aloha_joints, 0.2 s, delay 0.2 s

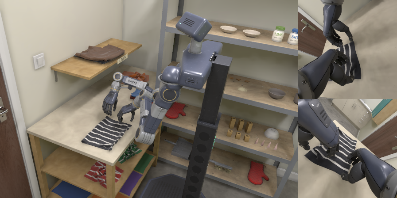R joints -29 41 29 61 18 -94 -83, 519 13 879, 0 1 -100, 0 100 1, 41, tips 15 19 124, 21 75 126, 4 75 125, -13 75 122, -27 77 109. L joints 18 21 -78 99 -17 -95 76, 407 18 857, 1 1 -100, -95 -30 -2, 50, tips 15 -14 124, 21 -79 125, 4 -79 125, -13 -80 121, -28 -82 109. Torso joints 643. Base. Camera -208 1265 1837, 30 -81 -50, -92 -39 7
[0.306, 0.359, -1.368, 1.722, -0.303, -1.662, 1.329, 0.52, 0.015, -0.014, 0.124, 0.021, -0.079, 0.125, 0.004, -0.079, 0.125, -0.013, -0.080, 0.121, -0.028, -0.082, 0.109, -0.504, 0.721, 0.514, 1.061, 0.322, -1.643, -1.448, 0.43, 0.015, 0.019, 0.124, 0.021, 0.075, 0.126, 0.004, 0.075, 0.125, -0.013, 0.075, 0.122, -0.027, 0.077, 0.109, 0.643, 0.000, 0.000, 0.000]

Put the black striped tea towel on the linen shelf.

[0.328, 0.334, -1.385, 1.691, -0.325, -1.619, 1.337, 0.52, 0.015, -0.014, 0.124, 0.021, -0.079, 0.125, 0.004, -0.079, 0.125, -0.013, -0.080, 0.121, -0.027, -0.082, 0.109, -0.435, 0.841, 0.471, 0.762, 0.315, -1.553, -1.599, 0.43, 0.015, 0.019, 0.124, 0.021, 0.075, 0.125, 0.004, 0.075, 0.125, -0.013, 0.076, 0.122, -0.027, 0.078, 0.109, 0.643, 0.000, 0.000, 0.000]
